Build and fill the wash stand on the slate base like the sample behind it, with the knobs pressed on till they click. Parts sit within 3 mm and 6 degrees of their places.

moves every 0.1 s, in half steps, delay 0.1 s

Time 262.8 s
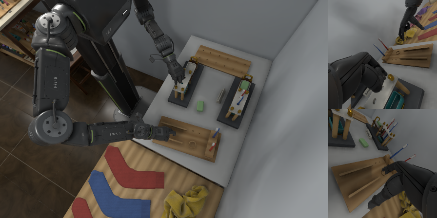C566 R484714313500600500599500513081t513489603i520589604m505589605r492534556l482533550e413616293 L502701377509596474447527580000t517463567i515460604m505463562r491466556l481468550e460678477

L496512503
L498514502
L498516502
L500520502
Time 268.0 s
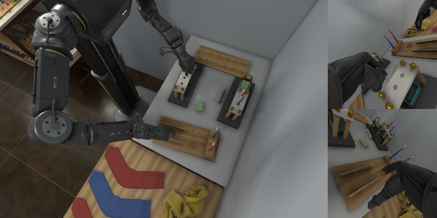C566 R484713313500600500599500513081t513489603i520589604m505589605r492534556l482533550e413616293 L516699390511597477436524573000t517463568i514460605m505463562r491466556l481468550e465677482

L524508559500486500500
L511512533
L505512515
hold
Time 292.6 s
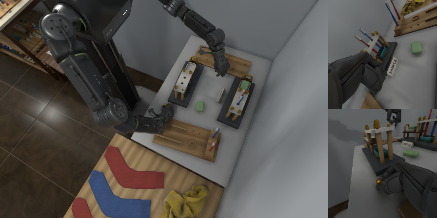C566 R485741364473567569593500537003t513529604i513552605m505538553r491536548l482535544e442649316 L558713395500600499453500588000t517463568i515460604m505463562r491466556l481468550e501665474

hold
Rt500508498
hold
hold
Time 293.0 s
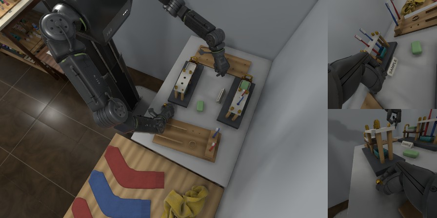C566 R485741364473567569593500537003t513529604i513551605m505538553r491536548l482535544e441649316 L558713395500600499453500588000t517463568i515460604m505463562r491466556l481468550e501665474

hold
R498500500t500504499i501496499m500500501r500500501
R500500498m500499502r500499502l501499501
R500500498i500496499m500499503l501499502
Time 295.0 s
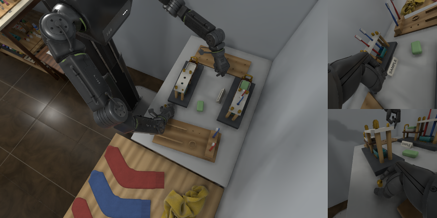C566 R485741363473567569593500537016t513519604i513559605m506536562r492534554l482533550e441649316 L558713395500600499453500588000t517463568i515460604m505463562r491466556l481468550e501665474

Rm500500497l500500498
Rt500506499
Rt499494502i499505502m500500502r500500502l500500502
Rt500492502i499506502r500500502l500500502
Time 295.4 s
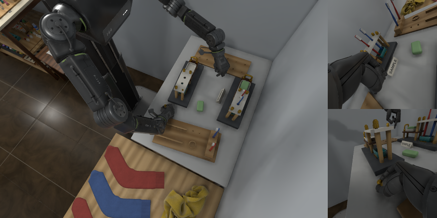C566 R485741363473567569593500537005t513527603i514553604m506536559r492534553l482533548e441649316 L558713395500600499453500588000t517463568i515460604m505463562r491466556l481468550e501665474

Rt499492501l500500502
Rt499492501i500503500m500500501r500500501l500500502
R498498500t499494500
R498496500i500502500
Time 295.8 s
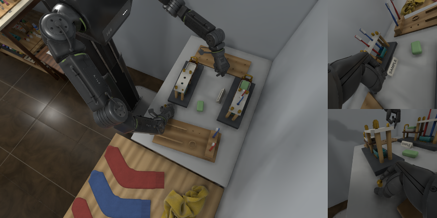C566 R485741363473567569593500537016t513519605i513559605m506536562r492534555l482533551e441649316 L558713395500600499453500588000t517463568i515460604m505463562r491466556l481468550e501665474

Rl501500500
R498494502t499501500i499500500
R498494502t500503500i500499500l500500499
R498488502
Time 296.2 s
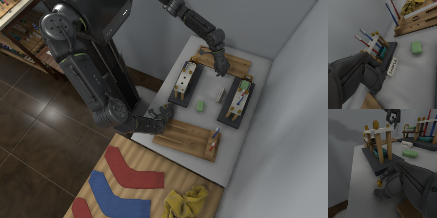C566 R485741363473567569593500537019t512516605i513560605m506536562r492534555l483533551e441649316 L558713395500600499453500588000t517463568i515460604m505463562r491466556l481468550e501665474

R498480502t500502500
R500464500498500498500
R498448500494502499500t500501500
R498438502483506497500
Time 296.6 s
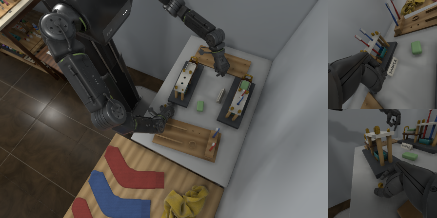C566 R485737363473567569593500537016t513519605i513559605m506536562r492534555l482533550e441646314 L558713395500600499453500588000t517463568i515460604m505463562r491466556l481468550e501665474

R497436505473510494500
R497440507464512492500t500495500i500506500
R497446507460514490500t500494500i500507500
R497454507456516491500
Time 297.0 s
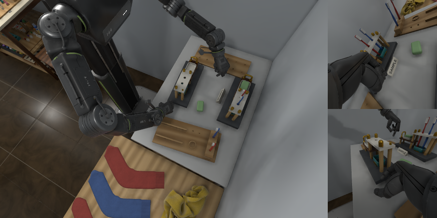C566 R485727363479578558595502531020t513517605i513562606m506536562r492534555l482533550e437636305 L558713395500600499453500588000t517463568i515460604m505463562r491466556l481468550e501665474

R497460507456516489500
R495466509454516489500
R497470509454516489500
R497474509454518489500
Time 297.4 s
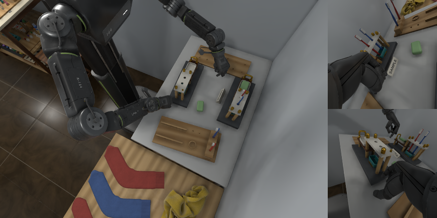C566 R485721364489592537598504521025t513513605i513566605m506536562r492534555l482533550e431631300 L558713395500600500453500588000t517463568i515460604m505463562r491466556l481468550e501665474

R497476507456518489500
R497480507458516491500
R497488507462514492500
R499496504468512493500
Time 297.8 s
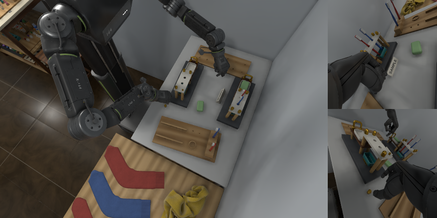C566 R485717364497599514599502510025t513513605i513566605m506536562r492534555l482533550e430633301 L558713395500600499453500588000t517463568i515460604m505463562r491466556l481468550e501665474

R499504504477508494500
R498508502485506496500
hold
hold
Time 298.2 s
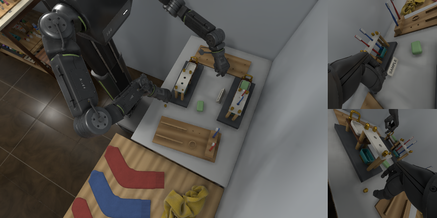C566 R485718364500600501600500505025t513513605i513566605m506536562r492534555l482533550e432637303 L558713395500600499453500588000t517463568i515460604m505463562r491466556l481468550e501665474

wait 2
Rt500499500i500501500m500500501
Rt500494501i501507501m499501510
Rt500486501i504515501m498511529
Rt500480499i505517499m499537539
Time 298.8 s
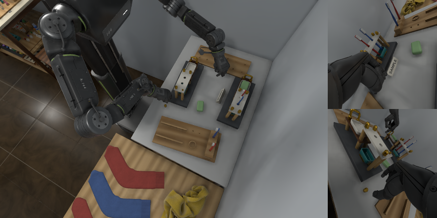C566 R485718364500600500600500505031t512510605i513571606m505536569r492534555l482533550e432637304 L558713395500600499453500588000t517463568i515460604m505463562r491466556l481468550e501665474

Rt500483497i506515497m500549530
Ri504509498m501536513
Rt500495499m501521502
hold
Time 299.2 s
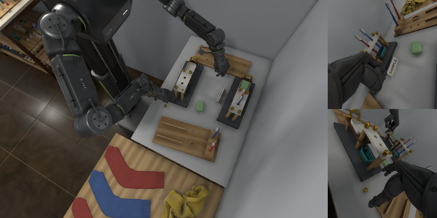C566 R485718364500600500600500505081t512491603i520589604m505583606r492534555l482533550e432637304 L558713395500600499453500588000t517463568i515460604m505463562r491466556l481468550e501665474

Rm501505499
hold
hold
R498502500500504500500
R498510500500510500500
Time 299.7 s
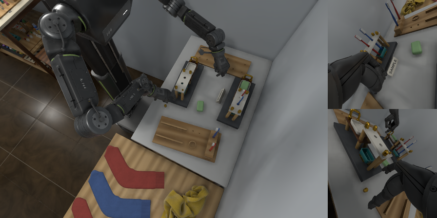C566 R485718364500600500600500505081t513489603i520589604m506590605r492534555l482533550e432637304 L558713395500600499453500588000t517463568i515460604m505463562r491466556l481468550e501665474

R498524500500518500500
R498540500500524500500
R496554501500526500500
R496554499498524498500t500510501i500495501m500494500e503542528
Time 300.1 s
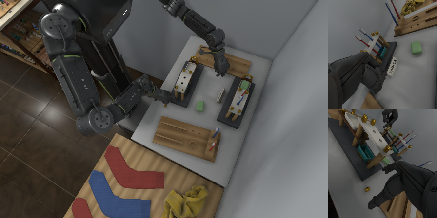C566 R485723364500600500600500495081t513489603i520589604m506590605r492534555l482533550e432641306 L558713395500600499453500588000t517463568i515460604m505463562r491466556l481468550e501665474

R496548501498516498500t500516501i500489501m500488500
R498534500500510498500t500515501i500487501m500487501
R498522500500504500500t500512500i500489500m500487500
R498510500t500513500i500489500m500488500
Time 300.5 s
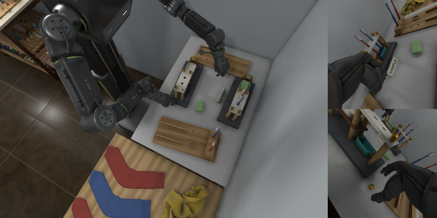C566 R485731364500600500599500485060t513505605i520576606m506577605r492534555l482533550e432647310 L558713395500600499453500588000t517463568i515460604m505463562r491466556l481468550e501665474

R498504500t500513500i500490500m500488500
Rt500510500i500489500m500488500
Rt500503500i500490500m500495500
Rt500503500i500494500m500495500
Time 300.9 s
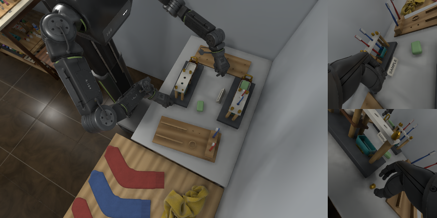C566 R485732364500600500599500485032t513518605i520563606m505562605r492534555l482533550e432648310 L558713395500600499453500588000t517463568i515460604m505463562r491466556l481468550e501665474

Rt500502499i500498499m500498499l500500499
Rt501508499i499497499m500495499r500500498l500500498
Rt500499500i500498500m500499500r500499500l501500500
R500500500t500503500i500497500m500498500r500500499l501500500
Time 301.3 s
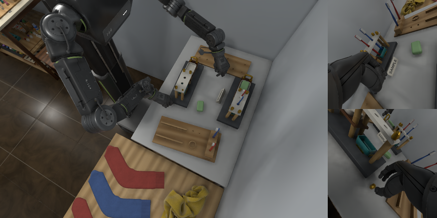C566 R485732364500600500599500485022t513523604i520558605m505558605r492534554l482533549e432648310 L558713395500600499453500588000t517463568i515460604m505463562r491466556l481468550e501665474

R498506502500500498500t500498500i500501500m500501500r500500501l500500501
R498516502
R498528502
R498536502
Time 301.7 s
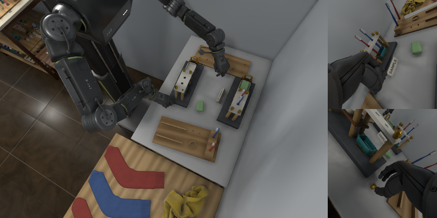C566 R485733364501600500599499485024t513522604i520558605m505558605r492534555l482533550e432649311 L558713395500600499453500588000t517463568i515460604m505463562r491466556l481468550e501665474

R498536502
R498530502
R498520500
hold
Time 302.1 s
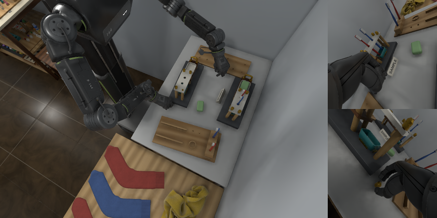C566 R485739364501600500599499485025t513521604i520558605m505559605r492534555l482533550e432652313 L558713395500600499453500588000t517463568i515460604m505463562r491466556l481468550e501665474

hold
Rt500501500i500498500m500498500
Rt500504500i500496500m500496500
hold
Ri500496500m500496500
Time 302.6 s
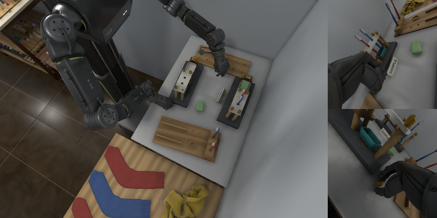C566 R485740364501600500599499485022t513522604i520556605m505557605r492534555l482533550e432652314 L558713395500600499453500588000t517463568i515460604m505463562r491466556l481468550e501665474

Rt500503500i500496500m500496500
Ri500496500m500496500
Rt500503500i500496500m500496500
Rt499503500i500496500m500496500
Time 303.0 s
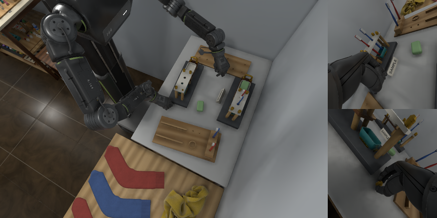C566 R485740364501600500599499485013t513526604i520551605m505552605r492534555l482533550e432652314 L558713395500600499453500588000t517463568i515460604m505463562r491466556l481468550e501665474

Rt499498500i500495500m500496500
Rt500501500i500499500m499500500
Rt501506498i500499499m500499499r500500499l501500499
R498500500t502512497i499498499m500498499r500500497l501500498
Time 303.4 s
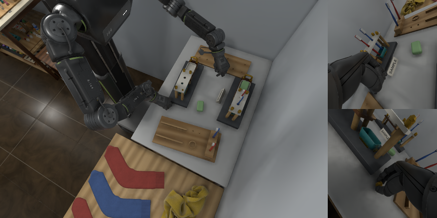C566 R485740364501600500599499485011t512525604i520548606m505549605r492534555l482533550e432652314 L558713395500600499453500588000t517463568i515460604m505463562r491466556l481468550e501665474

Rm500496498
Rt501507498l500500498
Ri499496498r500500498l500500498
Rt500506498r500500498
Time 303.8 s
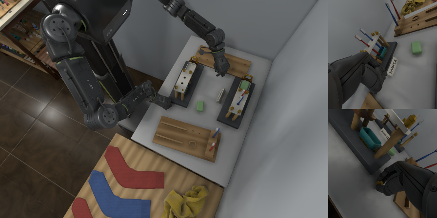C566 R485740364501600500599499485009t513528604i520549606m505550605r492534553l482533548e432652314 L558713395500600499453500588000t517463568i515460604m505463562r491466556l481468550e501665474

Rr500500498l501500498
hold
Rt500507498r500500498l500501498
R498494500e506494497
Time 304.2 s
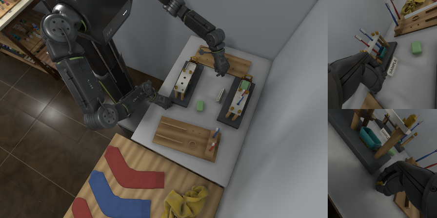C566 R485740364501600500599499485009t513528604i519549605m505549605r492533550l483533546e432652314 L558713395500600499453500588000t517463568i515460604m505463562r491466556l481468550e501665474

R498484500e505488493
R503466495i500497499r500501499l500501499e506478485
R510448488500496500500e504466473
R522430474500492500500e506450463
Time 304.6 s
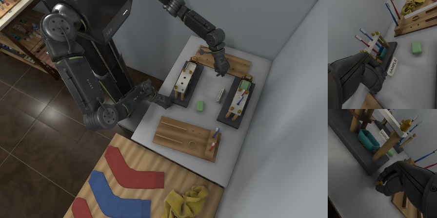C566 R486737364501600500599499485009t513528604i520549605m505549605r492534549l482534544e432651313 L558713395500600499453500588000t517463568i515460604m505463562r491466556l481468550e501665474

R539416457500488500500e509432454
R555406450500484500500t500508498r500501499l500500499e514418453
R567398454500478500500t500509497i499496499e523408458
R572396472500472500500m500496498e533406468
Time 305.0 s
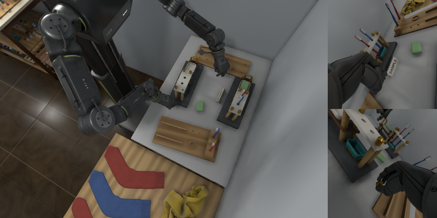C566 R493723357501600500600499492009t513528604i520549605m505549605r492535548l482535543e433641306 L558713395500600499453500588000t517463568i515460604m505463562r491466556l481468550e501665474

R572396494500468500500r499501499e545406480
R565402526500466500500m500495498
R556414558500468500500t501509498i499495499
R541436578500472502500i499495498
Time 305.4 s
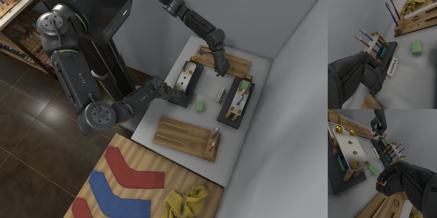C566 R505706357501600500599499511008t513528604i520549605m506550605r491536547l482535543e440626302 L558713395500600500453500588000t517463568i515460604m505463562r491466556l481468550e501665474

R527462587500476502500t501510497
R512490575500482500500m499494498
R505512552e535510527
R499522529502494500500e519516519
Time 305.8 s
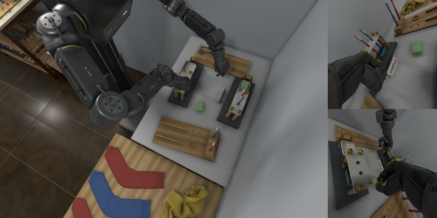C566 R510700370500600500597500524008t513528604i520548605m505549605r491536547l482535543e450621306 L558713395500600499453500588000t517463568i515460604m505463562r491466556l481468550e501665474

R498520511
R499512504
R498506500
hold
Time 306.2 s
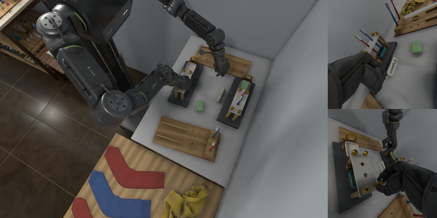C566 R510703372500600501597500526008t513528604i520548605m505549605r491536547l482535543e453623309 L558713395500600499453500588000t517463568i515460604m505463562r491466556l481468550e501665474

hold
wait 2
R498500500498500498500
R496500501495500497500
R496504503
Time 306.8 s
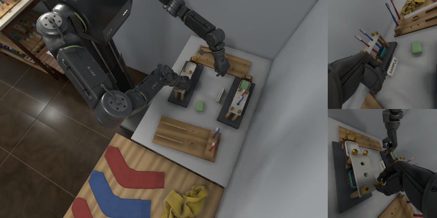C566 R510704372500600500597500526008t513528604i520548605m505549605r491536547l482535543e452624309 L558713395500600499453500588000t517463568i515460604m505463562r491466556l481468550e501665474

R496506503496500499500
R496510503
R498510500
R498510500
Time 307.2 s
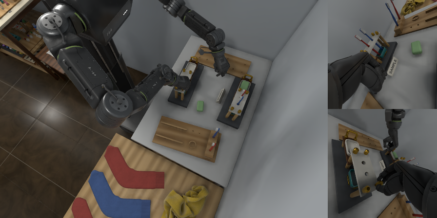C566 R509705372501600498597500526008t513528604i520548605m505549605r491536547l482535543e453625310 L558713395500600499453500588000t517463568i515460604m505463562r491466556l481468550e501665474

R498510500
R496510501
R496510501
R498508500
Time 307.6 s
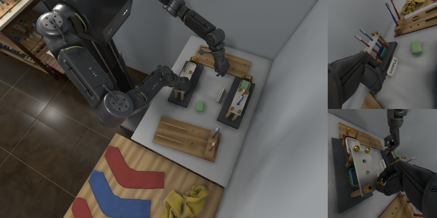C566 R509707372501600498597500526008t513528604i520548605m505549605r491536547l482535543e453626310 L558713395500600499453500588000t517463568i515460604m505463562r491466556l481468550e501665474

hold
R498504500
R498498500
hold
hold
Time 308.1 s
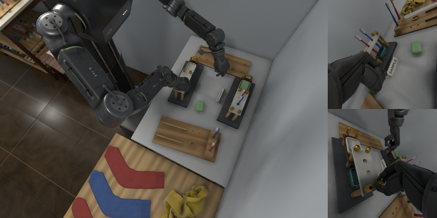C566 R509708372501600498597499526008t513528604i520548605m505549605r491536547l482535543e453627310 L558713395500600499453500588000t517463568i515460604m505463562r491466556l481468550e501665474

R498500500
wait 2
Rt500506498i499497499m500497498
Rt500501500i500499500m500499500
Rt500499500i500501500m500501500
Rt500499500i500502500m500502500
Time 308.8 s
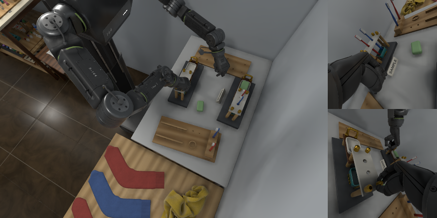C566 R509707372501600498597500526010t513527604i520549605m505550605r491536547l482535543e453627310 L558713395500600499453500588000t517463568i515460604m505463562r491466556l481468550e501665474

Rt500498500i500502500m500502500
Rt500498500i500503500m500503500
Rt500496500i500505500m500506500r500500501l500500501
Ri500505500r500499503l500499503
Ri500504500r501497504l501498504
